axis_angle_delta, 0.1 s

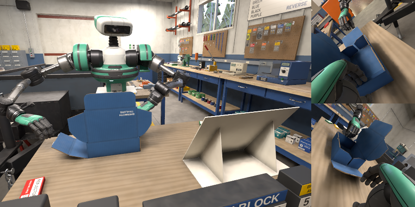R 448 -333 879, 17 38 -91, 40 82 41, 48, tips 15 15 125, 21 78 125, 4 78 125, -12 79 121, -28 81 109. L 461 107 892, -1 -3 -100, -5 100 -3, 30, tips 15 -25 124, 21 -69 125, 3 -69 125, -12 -70 121, -27 -72 109. Base. Camera 1259 -1 1252, -93 22 -29, 23 97 0

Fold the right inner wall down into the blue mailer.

right position: 0.2 0.3 -2.2; rotation: 0.87 -0.41 0.29 5.2; gripper: 4.8; thumb: 0.0 0.0 0.0; index: 0.0 0.0 0.0; middle: 0.0 0.0 0.0; ring: 0.0 0.0 0.0; little: 0.0 0.0 0.0
left position: 0.0 0.1 -0.7; rotation: 0.98 0.18 0.06 0.8; gripper: 3.3; thumb: 0.0 0.0 0.0; index: 0.0 -0.6 0.1; middle: 0.0 0.0 0.0; ring: 0.0 0.0 0.0; little: 0.0 0.1 0.0
base: 0.0 0.0 0.0
